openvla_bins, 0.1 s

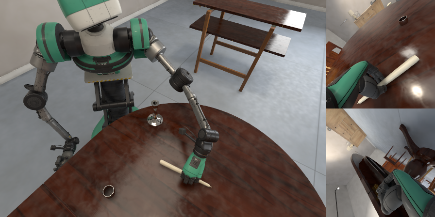R -547 307 875, 14 -5 -99, 9 100 -4, 0, tips 21 44 80, 17 48 124, 6 43 74, -10 40 66, -22 38 59. L 102 292 758, -5 65 76, 50 -65 58, 11, tips 15 -31 125, 21 -57 126, 4 -57 125, -12 -55 122, -28 -53 109. Camera 1538, 3 -65 -76

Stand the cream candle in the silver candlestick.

128 128 128 128 128 128 0 128 128 128 128 128 128 128 128 128 128 128 128 128 128 128 127 119 120 124 131 126 0 128 128 128 128 128 128 128 128 128 128 128 128 128 128 128
